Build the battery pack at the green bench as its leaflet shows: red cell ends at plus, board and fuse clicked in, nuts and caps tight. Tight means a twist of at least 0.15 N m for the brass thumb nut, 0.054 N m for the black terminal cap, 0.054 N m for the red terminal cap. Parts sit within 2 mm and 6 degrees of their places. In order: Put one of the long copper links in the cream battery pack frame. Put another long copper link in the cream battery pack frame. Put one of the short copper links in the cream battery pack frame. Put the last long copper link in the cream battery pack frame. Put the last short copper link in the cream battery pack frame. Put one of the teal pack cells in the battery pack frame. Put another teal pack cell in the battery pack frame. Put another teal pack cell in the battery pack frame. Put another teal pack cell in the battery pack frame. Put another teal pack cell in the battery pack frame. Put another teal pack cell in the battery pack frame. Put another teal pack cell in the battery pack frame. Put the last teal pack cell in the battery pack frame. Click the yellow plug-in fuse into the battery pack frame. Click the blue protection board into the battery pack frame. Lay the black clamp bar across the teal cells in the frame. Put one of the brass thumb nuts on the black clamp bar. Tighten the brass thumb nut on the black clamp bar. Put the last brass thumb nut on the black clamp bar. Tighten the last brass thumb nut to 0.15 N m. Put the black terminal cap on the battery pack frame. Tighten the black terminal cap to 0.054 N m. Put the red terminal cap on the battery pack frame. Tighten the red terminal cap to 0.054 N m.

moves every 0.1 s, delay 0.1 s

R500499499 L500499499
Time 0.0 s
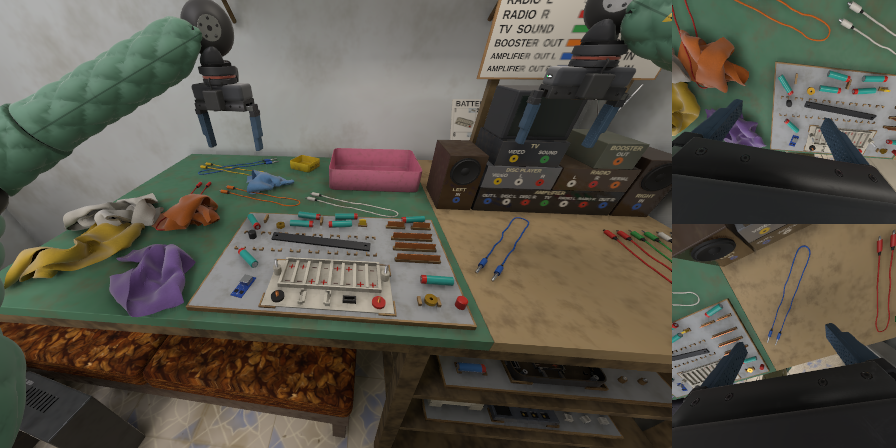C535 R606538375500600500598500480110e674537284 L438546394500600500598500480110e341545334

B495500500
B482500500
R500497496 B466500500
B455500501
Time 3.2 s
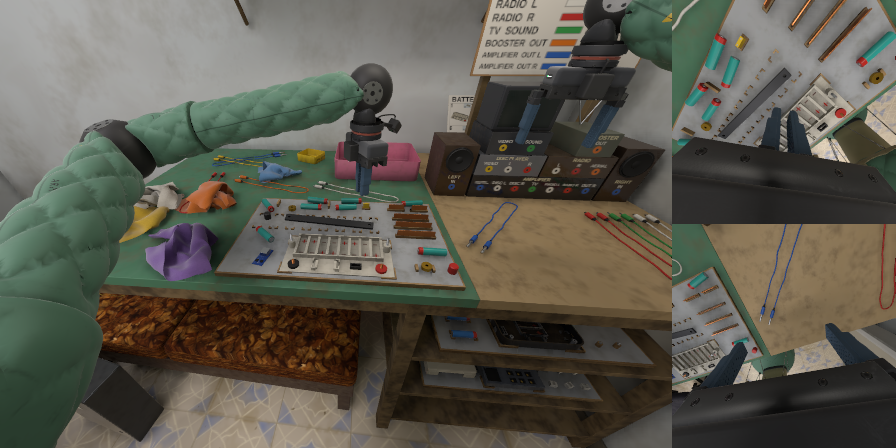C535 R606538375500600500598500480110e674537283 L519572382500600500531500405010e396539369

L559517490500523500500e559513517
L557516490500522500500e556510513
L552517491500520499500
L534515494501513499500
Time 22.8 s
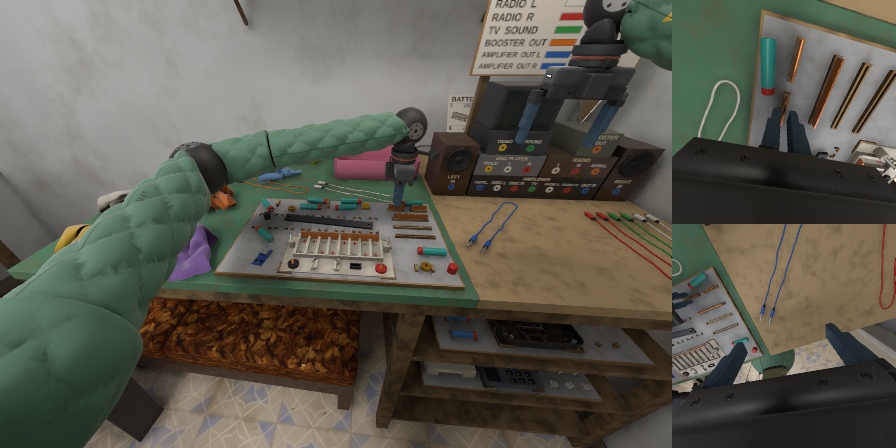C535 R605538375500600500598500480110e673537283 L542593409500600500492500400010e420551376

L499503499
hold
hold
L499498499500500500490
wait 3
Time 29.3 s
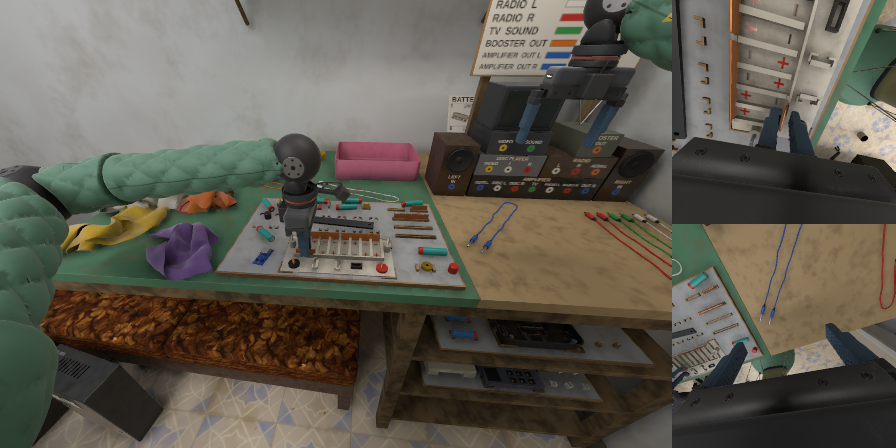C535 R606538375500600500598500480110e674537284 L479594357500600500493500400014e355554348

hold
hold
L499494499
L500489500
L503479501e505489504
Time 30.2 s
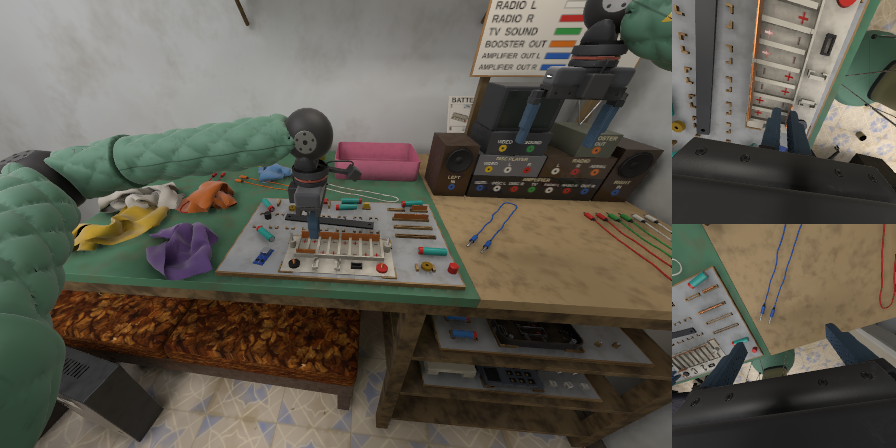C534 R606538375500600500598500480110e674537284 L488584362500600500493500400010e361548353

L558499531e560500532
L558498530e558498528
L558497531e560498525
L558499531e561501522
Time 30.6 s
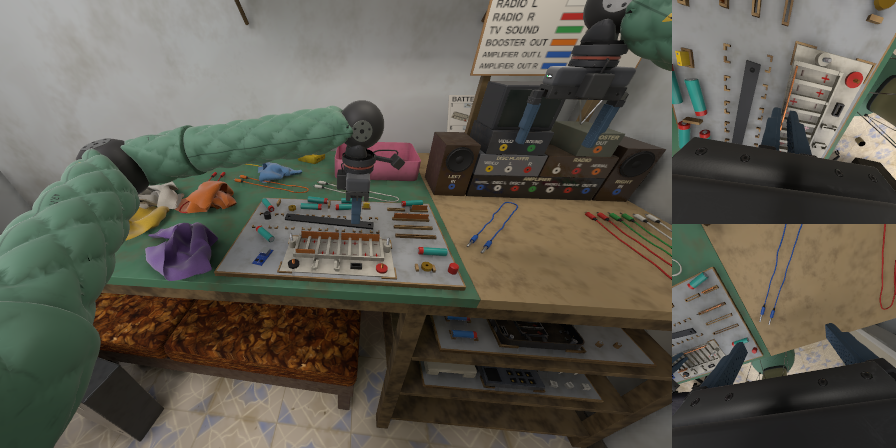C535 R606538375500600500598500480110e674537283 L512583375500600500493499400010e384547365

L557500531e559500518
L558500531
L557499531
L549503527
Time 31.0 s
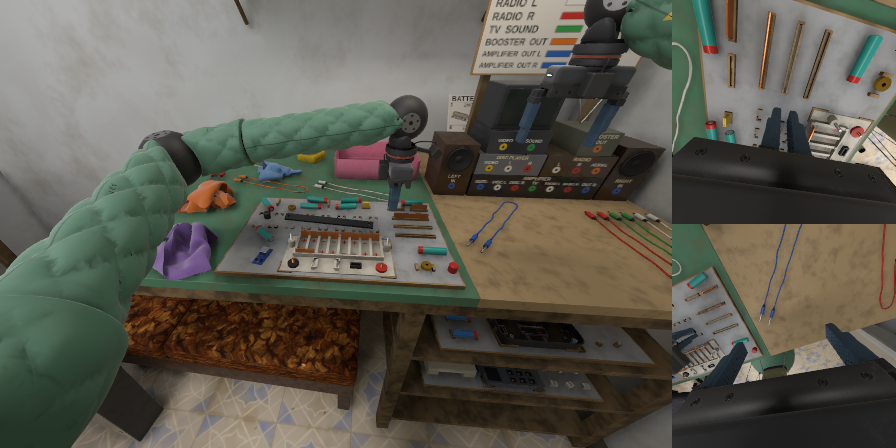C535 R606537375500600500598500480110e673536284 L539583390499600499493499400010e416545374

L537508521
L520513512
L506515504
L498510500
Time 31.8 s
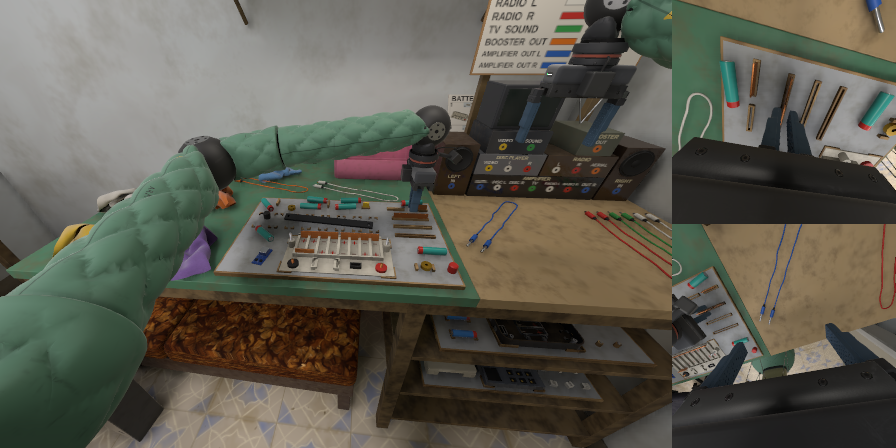C535 R605537375500600500598500480110e673536284 L550589396500600500493500400010e426548376

hold
hold
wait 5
L498504498
L498509498500501500500e501506500
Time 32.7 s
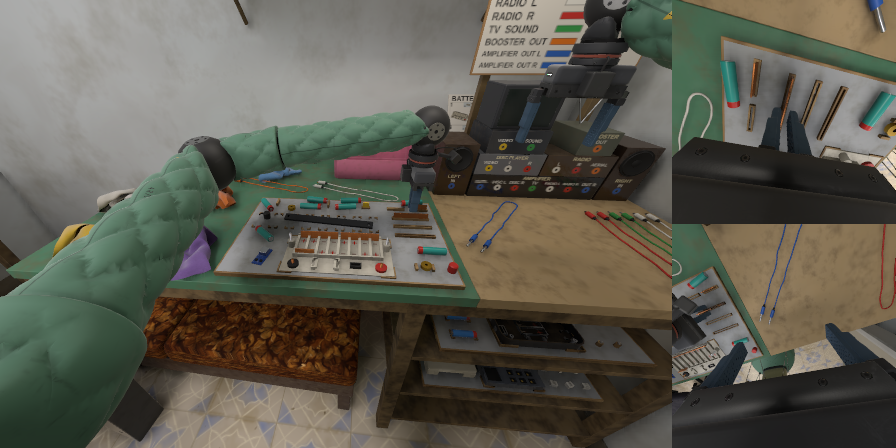C535 R605537375500600500598500480110e673536284 L549590396500600500493500400010e425549376

Re499502503 L498511499
L498508500
hold
L499502498
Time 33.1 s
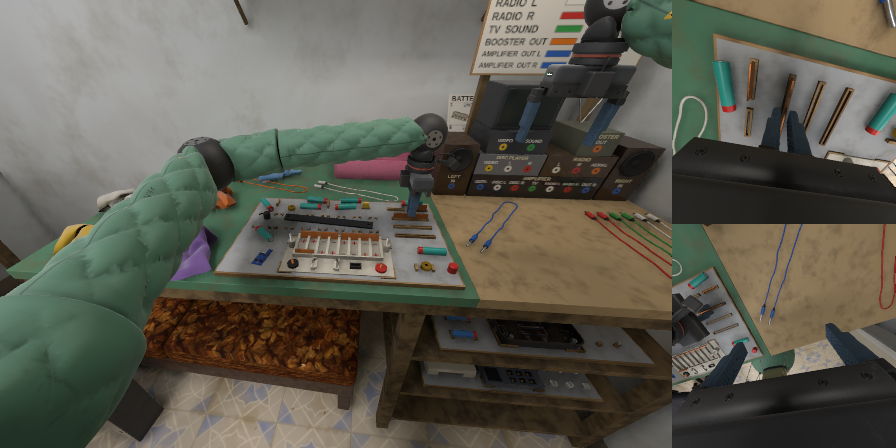C535 R605538375500600500598500480110e673536283 L549594396500600500492500400010e425549376

hold
L499499499500500500490
hold
L499498499
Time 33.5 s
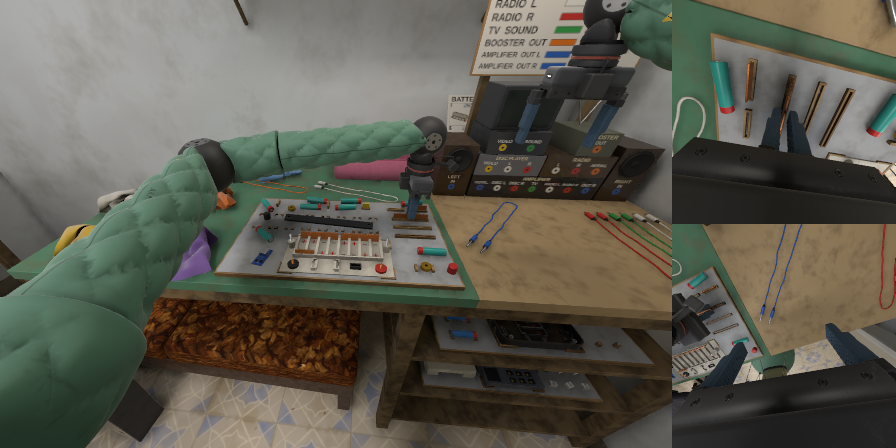C535 R605538375500600500598500480110e673537284 L549595396500600500492500400010e425549376

hold
hold
hold
L499489499
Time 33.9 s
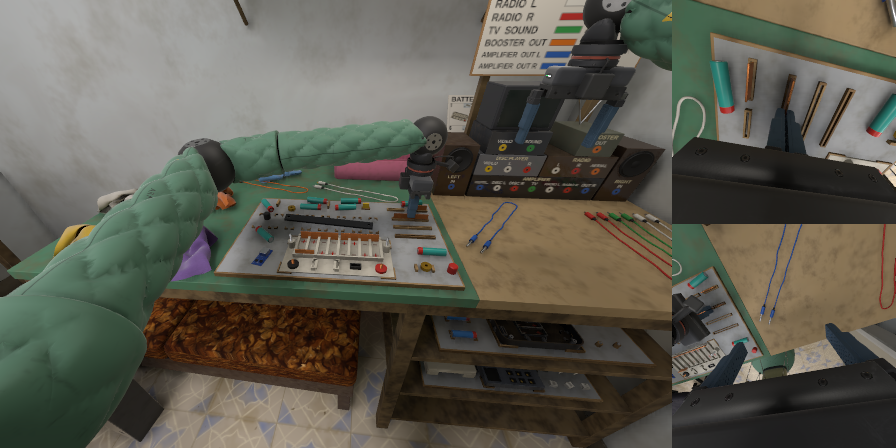C535 R605538375500600500598500480110e673537284 L549595396500600500492500400001e425549376

L498479499
L494465495
L486458490
L470467477
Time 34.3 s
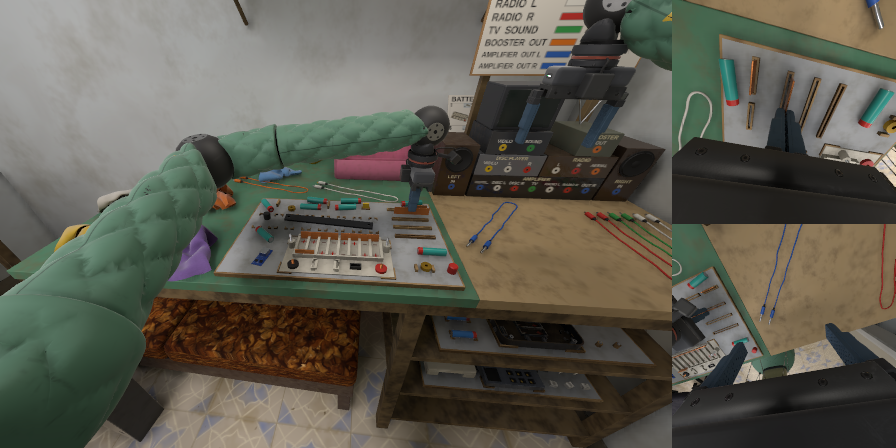C535 R605538375500600500598500480110e673536283 L547585395500600500492500400001e423544375

L455484465500500501500
L446495460500500502500
L446498458e454503490
L446499458500500502500e454502488
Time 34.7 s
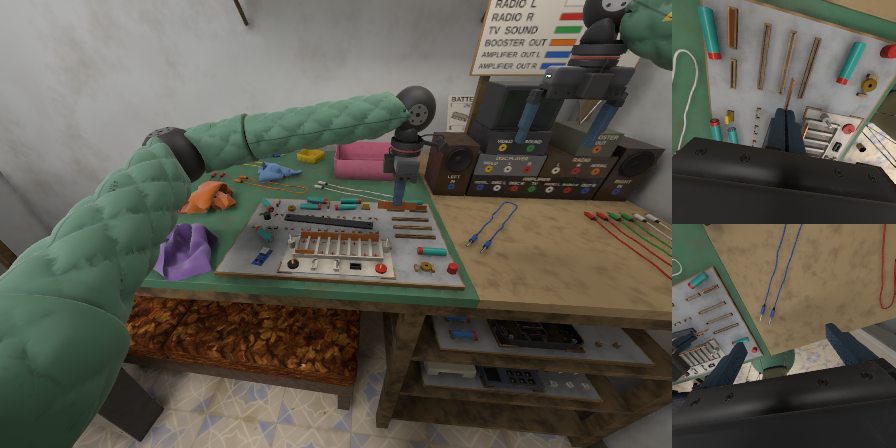C535 R605538375500600500598500480110e673536284 L529579381498600501492501400001e403543372

L446499458e454501485
L446500458499499502500
L448502460499499502500
L459511469499500502500
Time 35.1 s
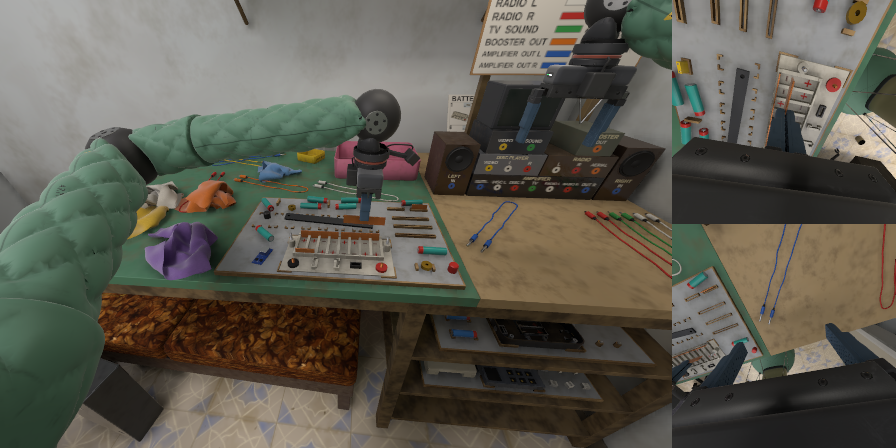C535 R606537375500600500598500480110e673536284 L507578364496600501493501400001e383542364

L472523478
L486525489
L495519496
L499510498
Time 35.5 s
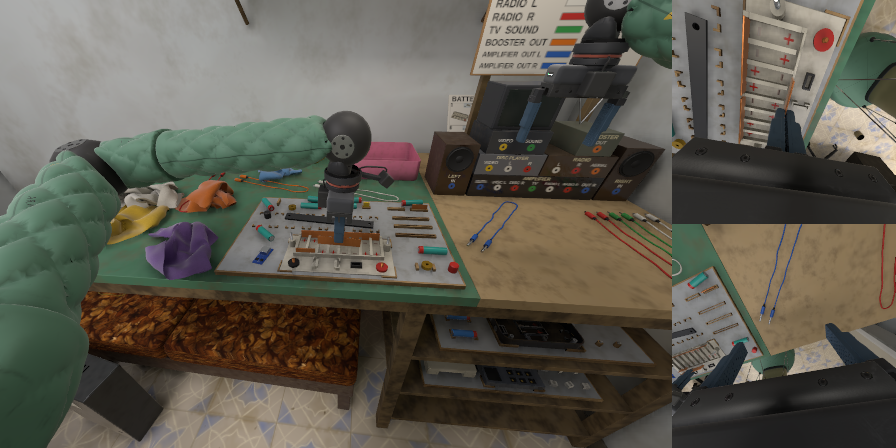C535 R606537375500600500598500480110e674536284 L498585356495600501492501400001e376547362

L499504499
hold
hold
hold
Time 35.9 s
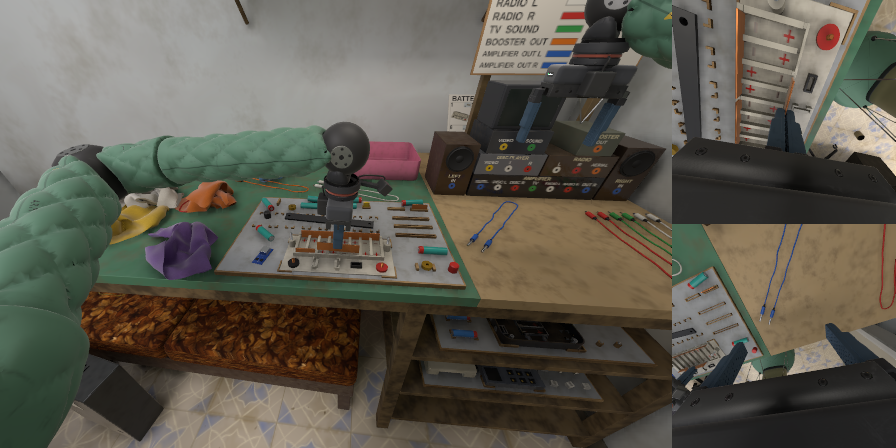C535 R606537375500600500598500480110e674536284 L498589356495600501492500400001e376548362

hold
L499499499
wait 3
L499500499
L499501499
L499502499
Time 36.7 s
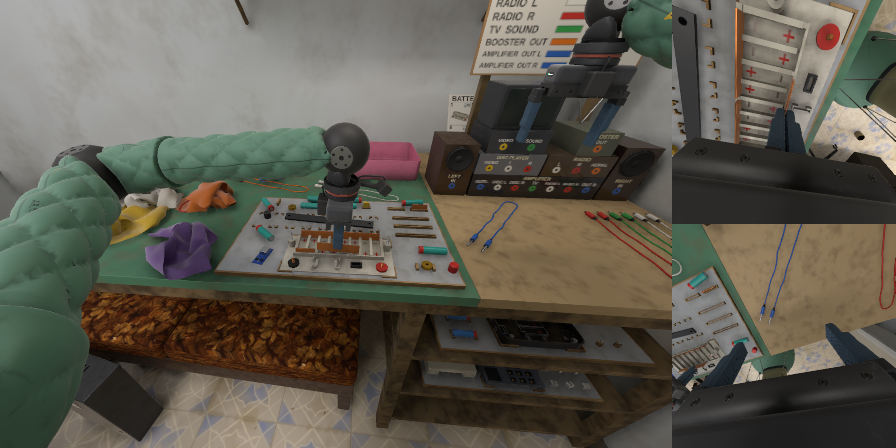C535 R606537375500600500598500480110e674536284 L498589356495600501492500400001e376549362

L499502499
L500501499
L501500499
L500502499500500499500
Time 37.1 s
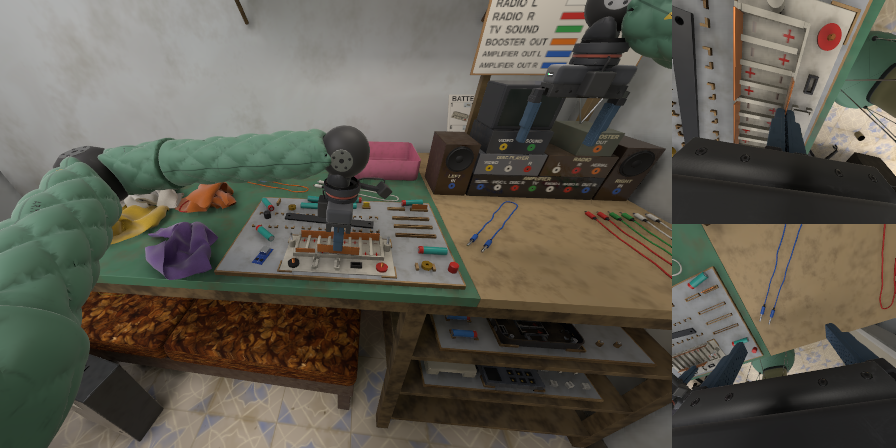C535 R606537375500600500598500480110e674536284 L498590356495600501492500400001e376549362

L499503499500500498500
L499504498500500496500
L498504498500500496500e491505496
L499504498
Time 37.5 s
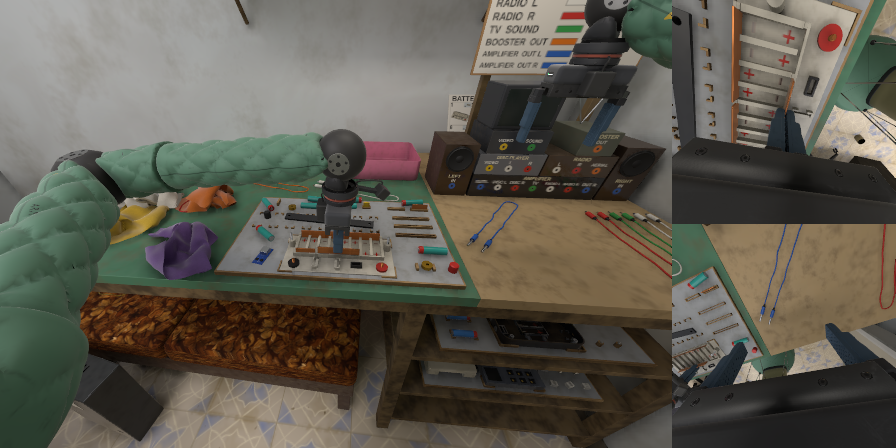C535 R606537375500600500598500480110e674536284 L498592356499600501493501400001e375551361

L499502499500500499500
hold
hold
hold
L499499499500500500514
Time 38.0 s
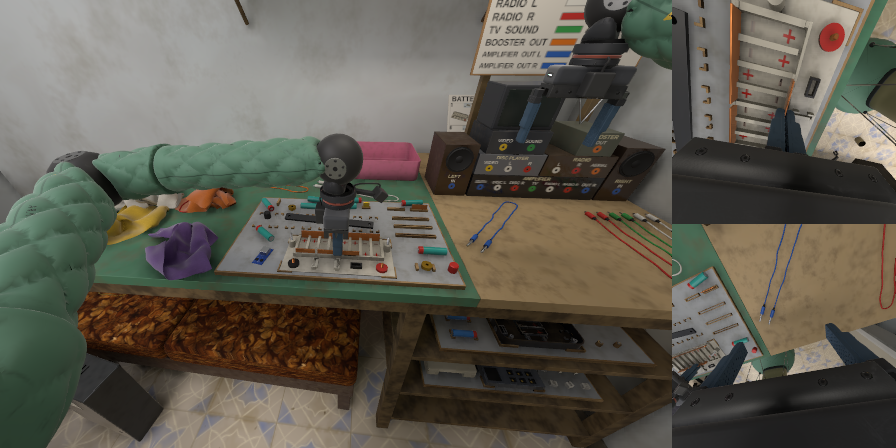C535 R606537375500600500598500480110e674536284 L498593356500600501493501400001e373551360

L499499499500500500509
hold
hold
hold
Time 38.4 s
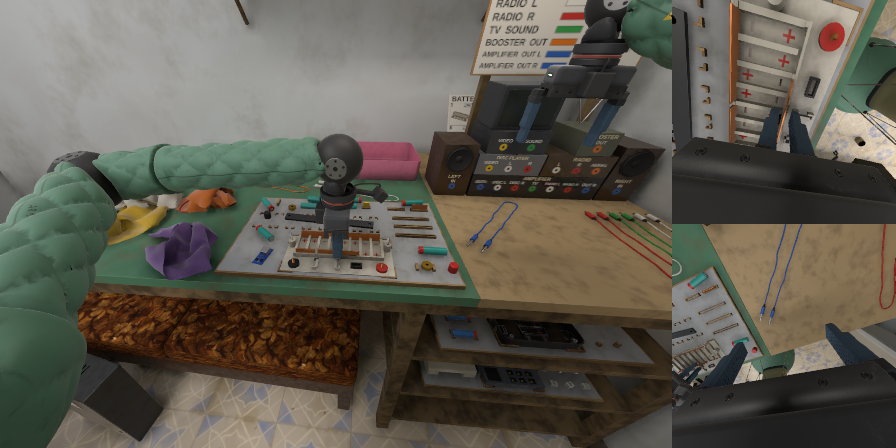C535 R606537375500600500598500480110e674536284 L498593356500600501493501400010e373551360

hold
L499496499
L499492499
L501484500
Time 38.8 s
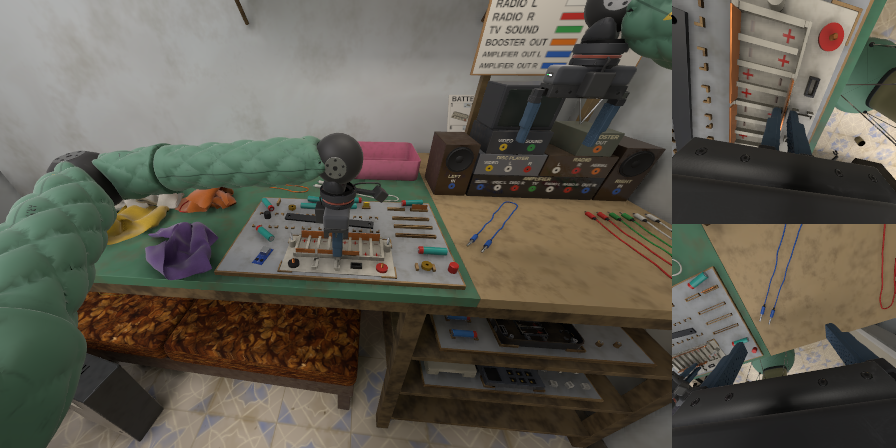C535 R606537375500600500598500480110e674536284 L498592356500600501493501400010e373550360

L503474503
L514473513
L532483527
L546493538
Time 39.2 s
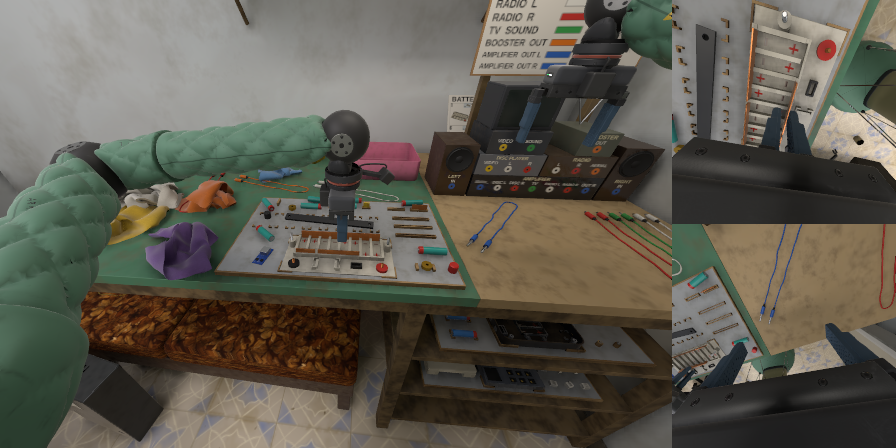C534 R606537375500600500598500480110e674536284 L502584360500600501493501400010e376547362

L551498542e550499521
L551499543
L550499542
L549499541
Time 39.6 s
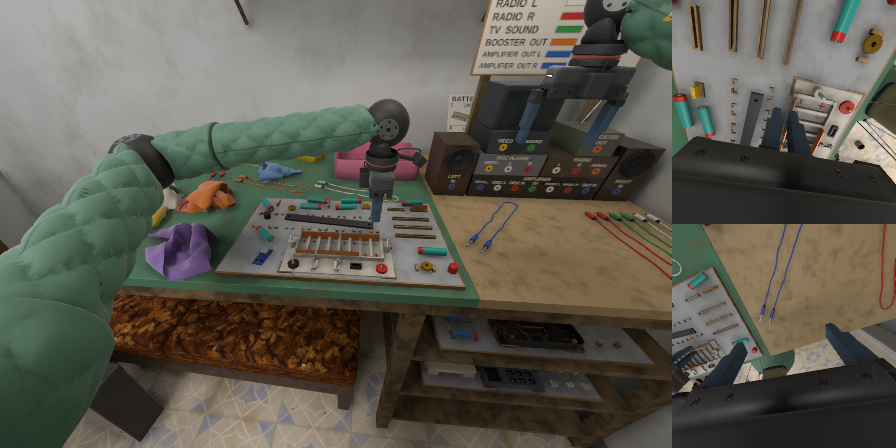C535 R606538375500600500598500480110e673536284 L526583380499600500493500400010e402546371

L549499542e554501512
L550499543e557499510
L550499543e559501508
L545502539501501499500e553503505
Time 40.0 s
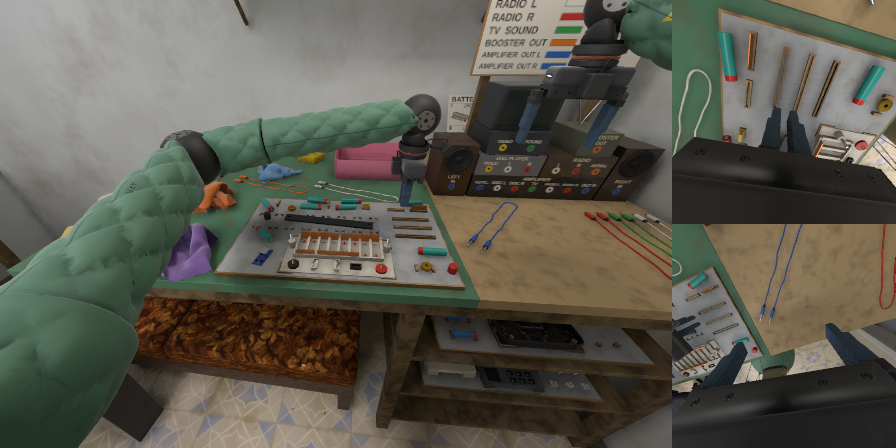C535 R605538375500600500598500480110e673537283 L547584398499600500493500400010e424545376

L539506534
L525511523
L511514510
L501512502
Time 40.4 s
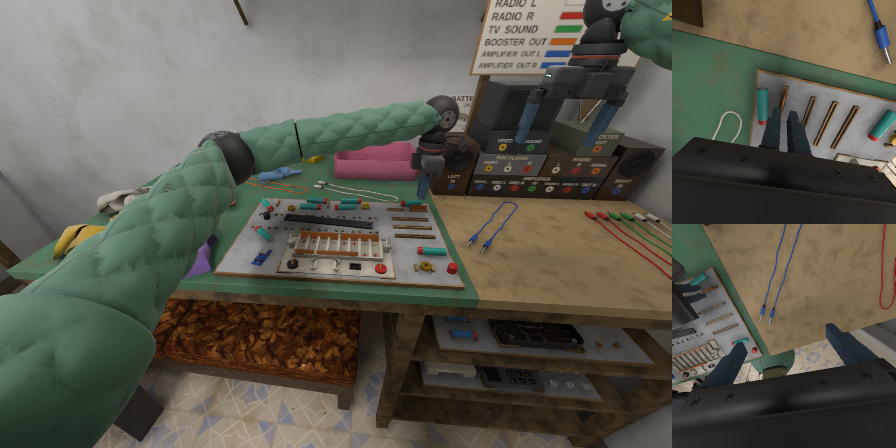C535 R605538375500600500598500480110e673536283 L558587408499600500492500400010e436545376

L499506499
hold
hold
L499499499
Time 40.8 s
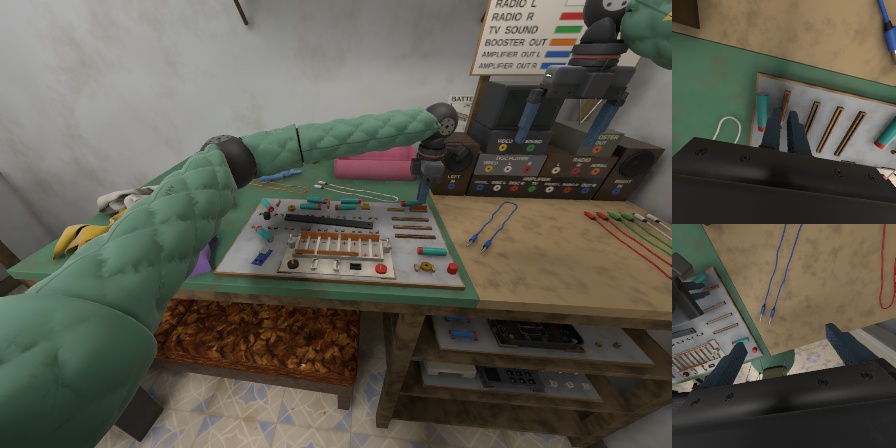C535 R605538375500600500598500480110e673536284 L559590408500600500492500400010e437548377

hold
hold
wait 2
L498504499500499500500
L498509499
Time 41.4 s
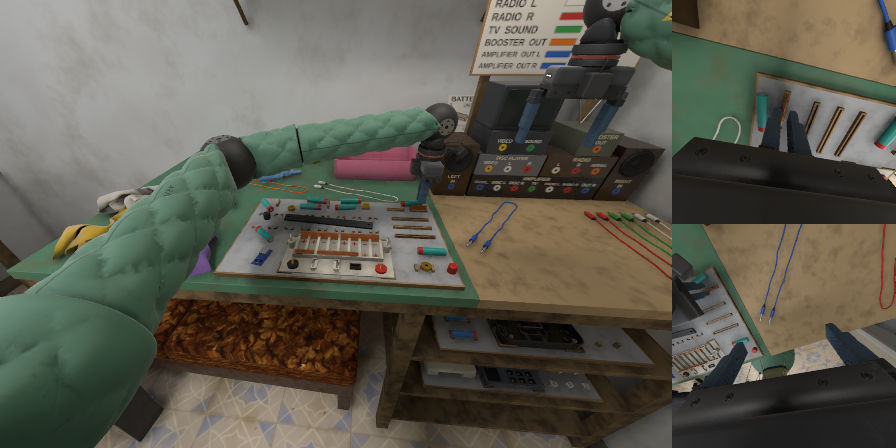C535 R605538375500600500598500480110e673536284 L558590408500600500492500400010e436548377

L498510499
L499508499
L499504499
L499501499
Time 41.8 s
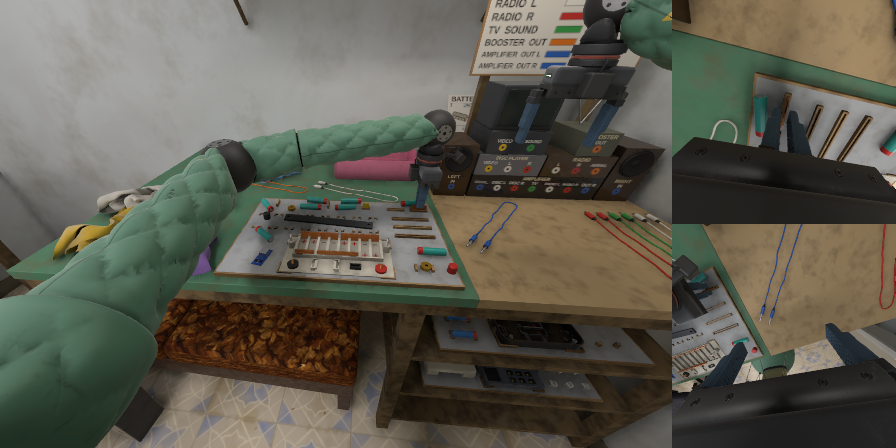C535 R605538375500600500598500480110e673536284 L558594408500600500493500400010e436550377

hold
L499498499500500500490
L499498499
hold
hold
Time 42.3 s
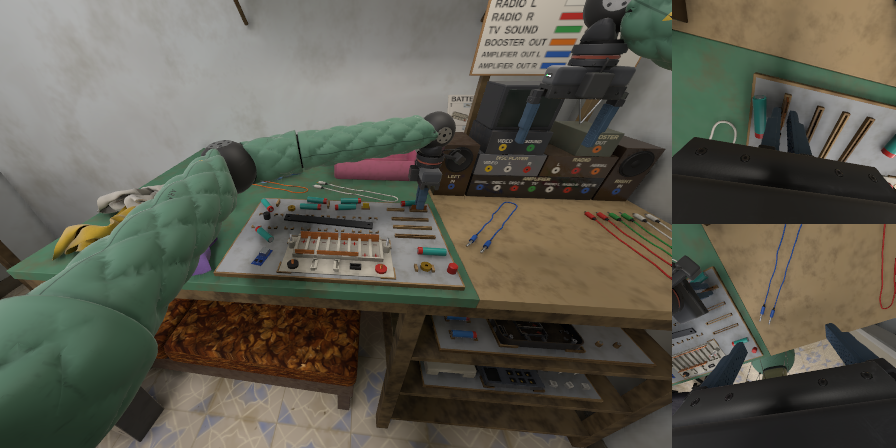C535 R605538375500600500598500480110e673536284 L558595408500600500493500400007e436550377

hold
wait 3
L499491499
L499481499e507494500
L497468497e504485499
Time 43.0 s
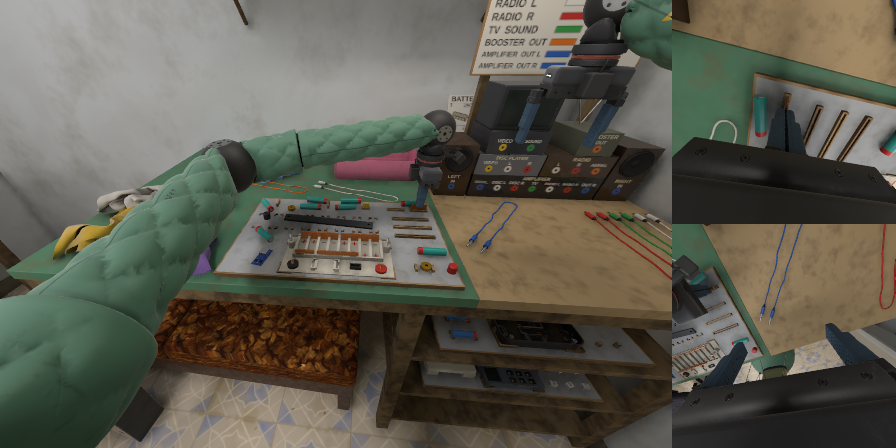C535 R605538375500600500598500480110e673536283 L558593408500600500493500400001e436550377

L494461492
L482467478500500501500
L471479463500500502500
L462490454500500502500e467498498
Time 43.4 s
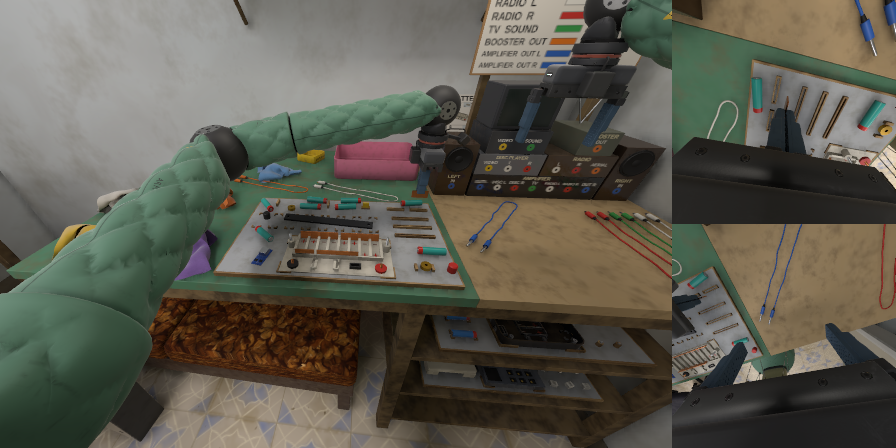C535 R605538375500600500598500480110e673536284 L552579399498600501493501400001e429542376

L461496452500500502500e466499497
L461499451500500503500e467501496
L462500451499500503500e471504496
L462500451499500503500e470494494
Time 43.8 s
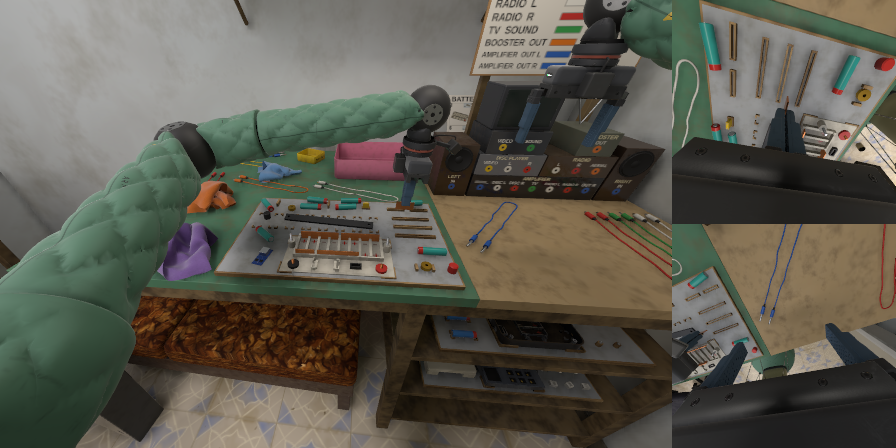C535 R605538375500600500598500480110e673536284 L536578379495600502493501400001e414541374

L462499451499500503500e470479491
L461500451499500503500e471485491
L462502453499500503500e473494492
L473514466e482507496
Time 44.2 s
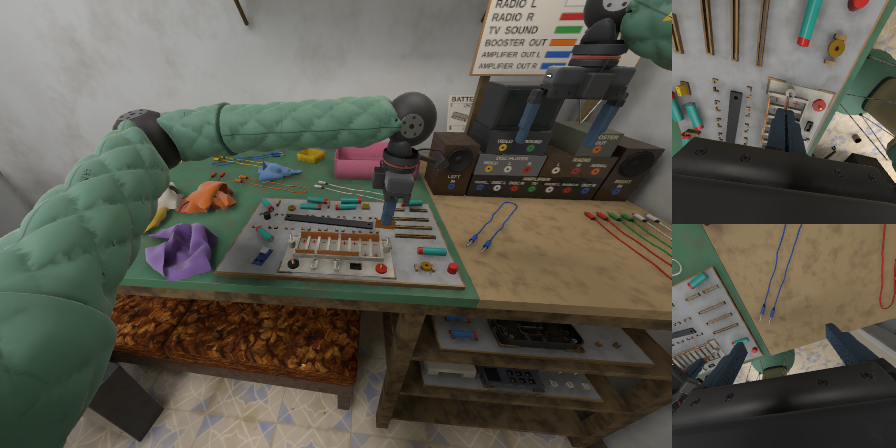C535 R606538375500600500598500480110e673537284 L521579360491600502493501400001e401534370

L484524480e491515499
L493524492499500501500e498518502
L497518497
L499508498
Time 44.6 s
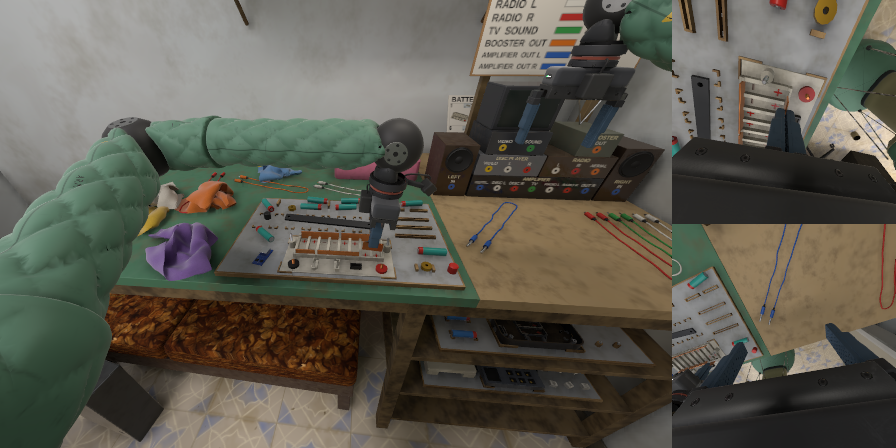C535 R606538375500600500598500480110e674537284 L517588355490600501492500400001e398538370

L499502498
hold
hold
hold
hold
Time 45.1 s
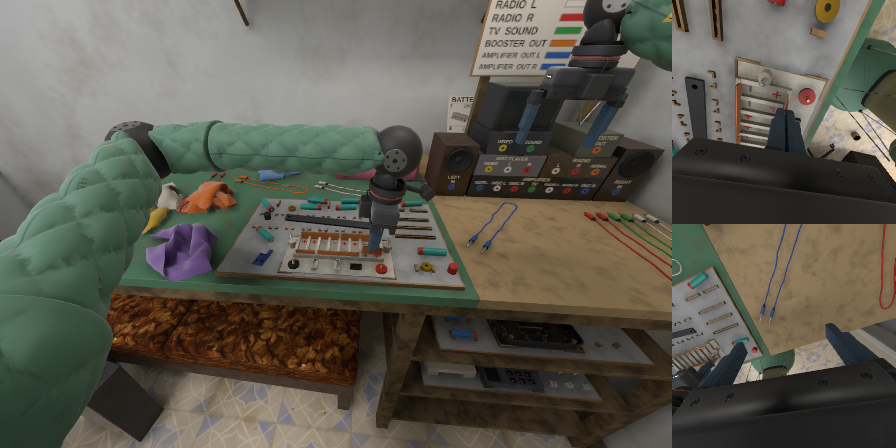C535 R606538375500600500598500480110e674537284 L517590354490599501492500400001e398539370

L499499499
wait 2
L499500499
L498501499
L498502499
L499502499
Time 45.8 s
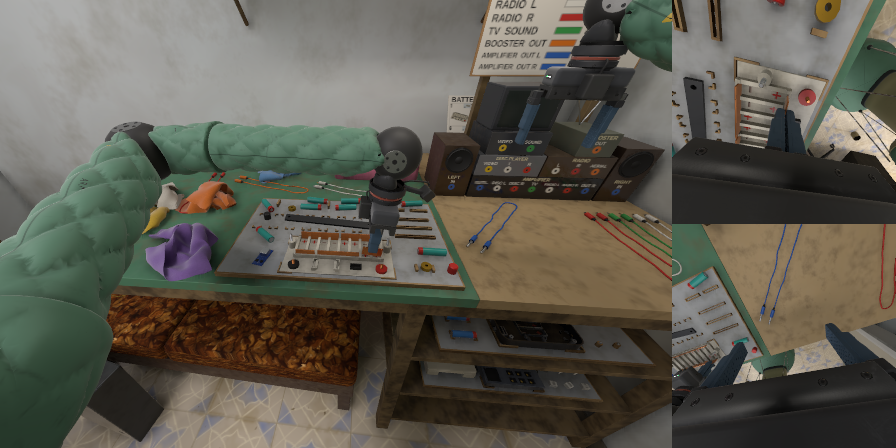C535 R606538375500600500598500480110e673537284 L517590354490599501492500400001e398540370

L500501499
L501500499
L500501499500500498500
L499503499500500495500
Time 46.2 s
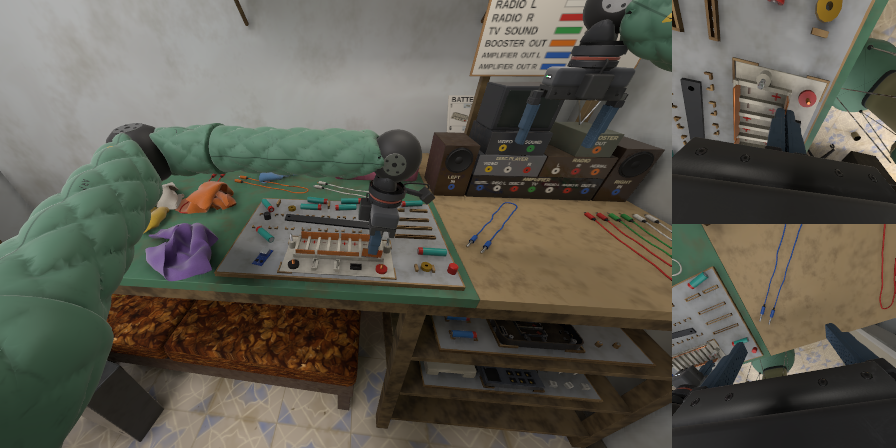C535 R606538375500600500598500480110e673537284 L517591354490600501492500400001e398541370

L498505499500500493500
L498505499500500493500
L498503499500500495500
L499501499
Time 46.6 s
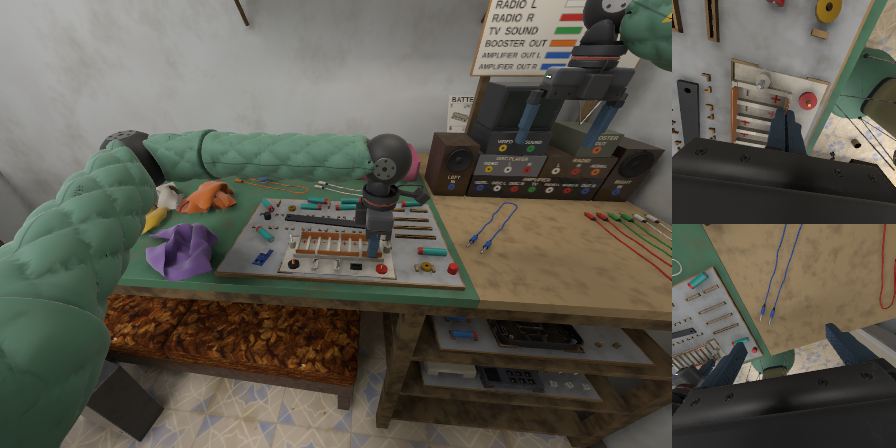C535 R606538375500600500598500480110e674537284 L517594354499600501493501400001e393545369

L499500499
hold
hold
L499499499500500500515
L499499499500500500509
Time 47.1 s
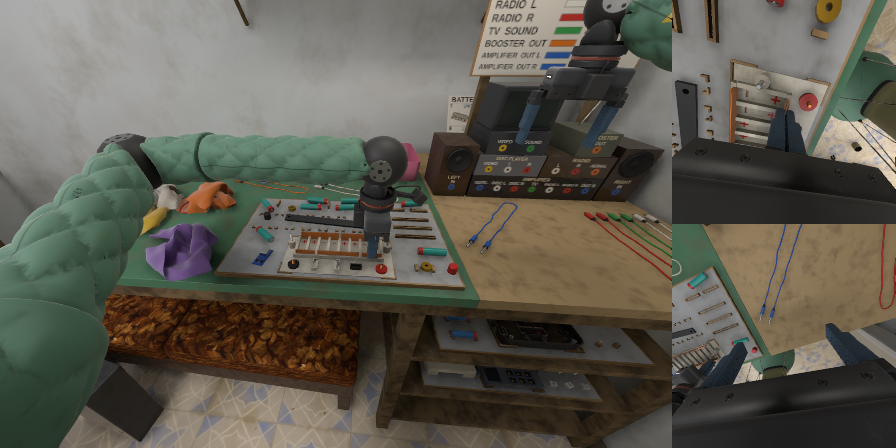C535 R606538375500600500598500480110e674537284 L517594354500600501492501400001e392545369

hold
hold
hold
hold
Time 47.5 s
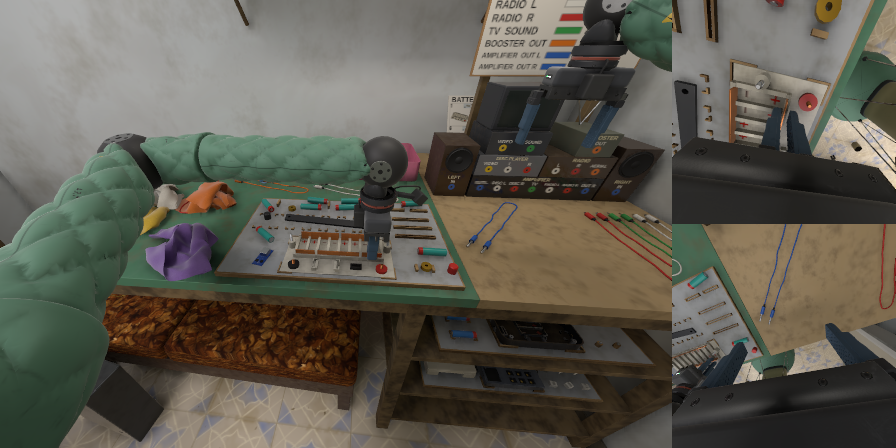C535 R606538375500600500598500480110e674537284 L517594354500600501492501400010e392545369

L499498499
L499494499
L498489499500500499516
L496479500500501499500
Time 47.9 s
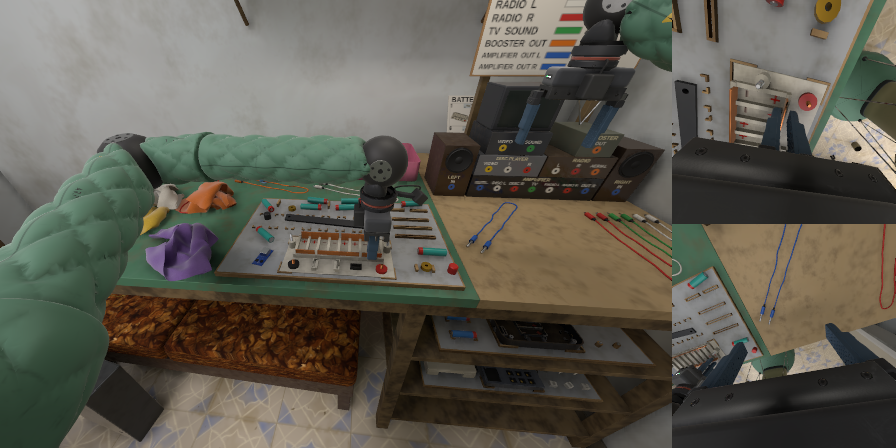C535 R606538375500600500598500480110e674537284 L517593354500600501492501400010e392544368

L489472503500503500500
L469478509500510500500e471493487
L449488515500516500500
L436495519500520500500
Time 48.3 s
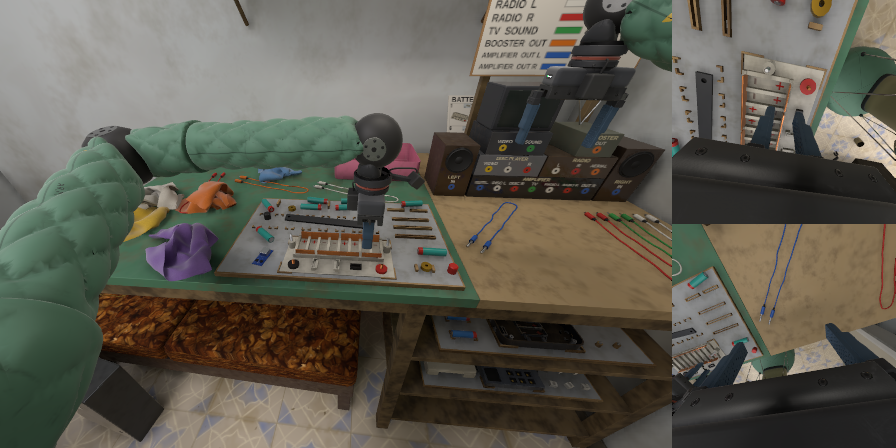C535 R606538375500600500598500480110e673537284 L511584356500600501486501401026e386540366

L436498519500521500500
L436500519500521501500e443511466
L436499519500521501500
L436498519500521501500
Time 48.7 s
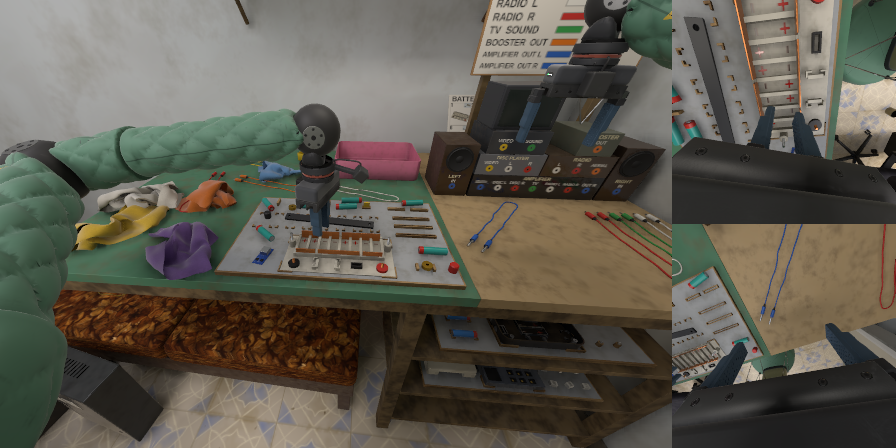C535 R606537375500600500598500480110e674536284 L485583364501600501457501410026e361544352

L438501518500520500500
L446506516500517500500e464511466
L459512512500514501500e475508475
L479515506500508501500
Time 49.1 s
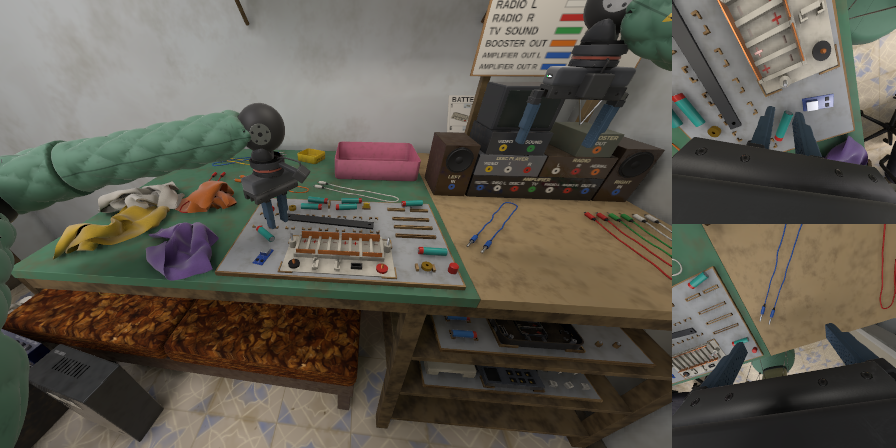C535 R606538375500600500598500480110e674537284 L460585372501600500434501425026e340549335

L493515502
L500509500
L501503499
hold
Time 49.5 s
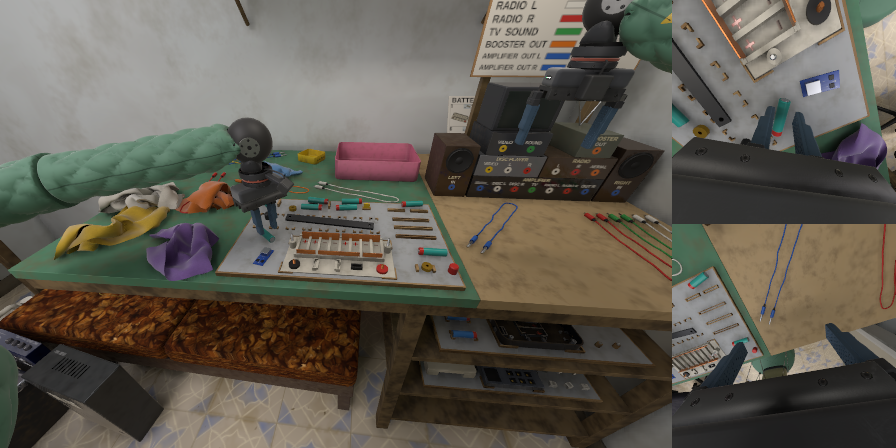C535 R606538375500600500598500480110e674537284 L454591374500600500428500430026e336552330

hold
hold
hold
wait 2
L502499499
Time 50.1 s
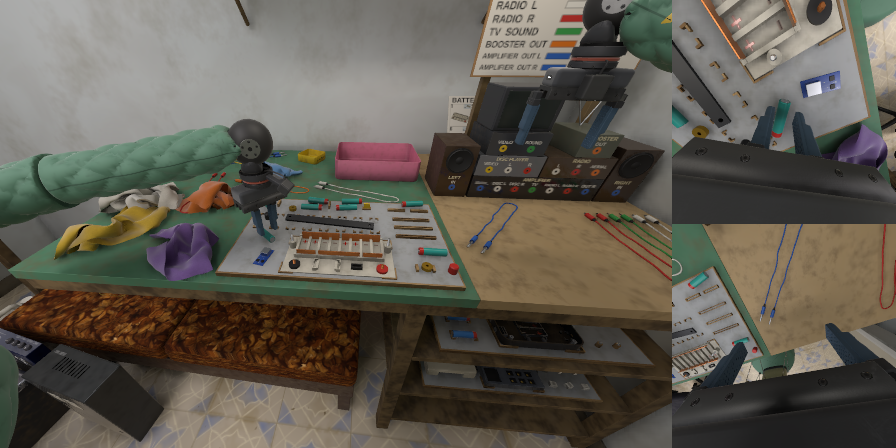C535 R606538375500600500598500480110e674537284 L454591374500600500429500430026e337552330

hold
hold
hold
L500505499
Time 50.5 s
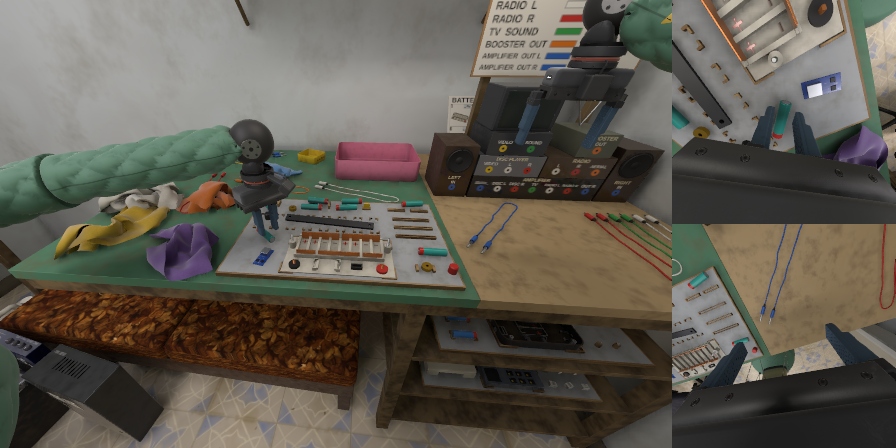C535 R606538375500600500598500480110e674537284 L454592374500600500429500430026e337552331

L501511500500501500500
L501513500
L500510499
L500505499
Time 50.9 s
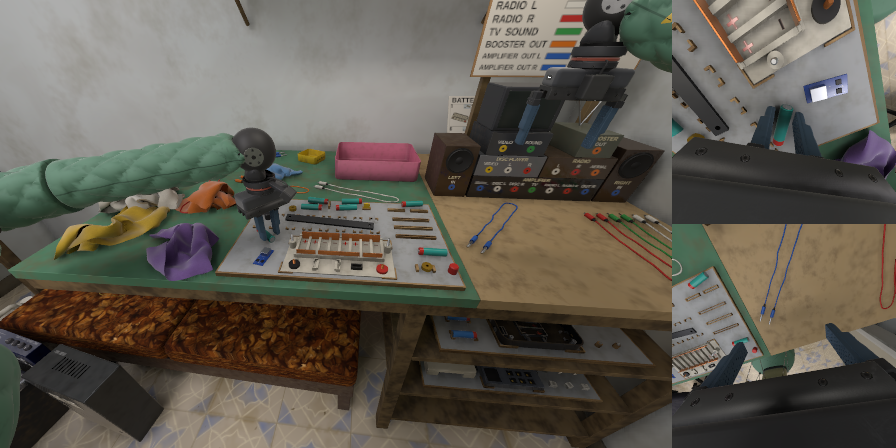C535 R606538375500600500598500480110e674537284 L455597374500600500428500431026e337554331

hold
hold
L500498499500500500474
hold
L500499499
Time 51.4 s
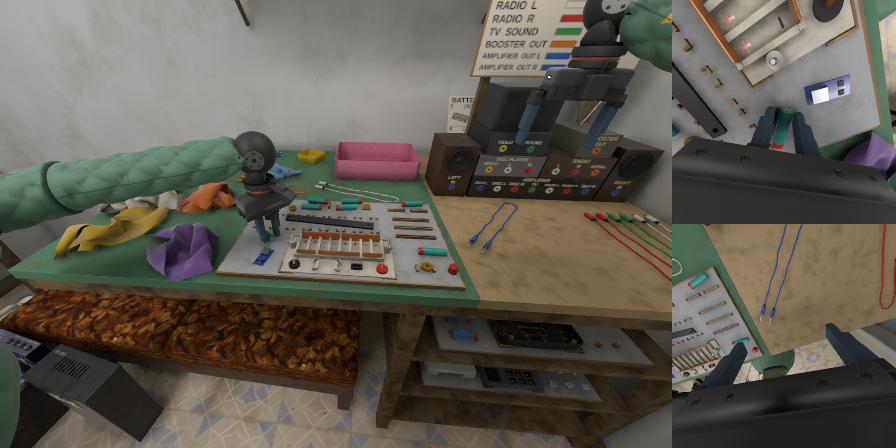C535 R606538375500600500598500480110e674537284 L455597374500600500428500431025e337554331

hold
hold
hold
L500491499
L500482499
